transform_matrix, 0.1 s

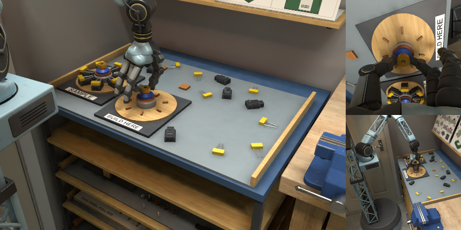R 565 -140 100, 0 0 -100, -91 42 0, 26, tips 0 -26 176, 30 95 176, 0 24 178, -30 97 176. Camera -413 -760 718, 75 39 -54, 46 -89 0
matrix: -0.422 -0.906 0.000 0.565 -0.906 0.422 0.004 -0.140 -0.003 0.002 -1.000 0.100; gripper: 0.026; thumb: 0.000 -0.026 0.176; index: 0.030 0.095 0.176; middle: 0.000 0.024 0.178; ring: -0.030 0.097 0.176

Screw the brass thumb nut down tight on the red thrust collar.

matrix: -0.492 -0.871 0.000 0.566 -0.871 0.492 0.004 -0.140 -0.003 0.002 -1.000 0.102; gripper: 0.011; thumb: 0.000 -0.003 0.166; middle: 0.000 -0.011 0.163
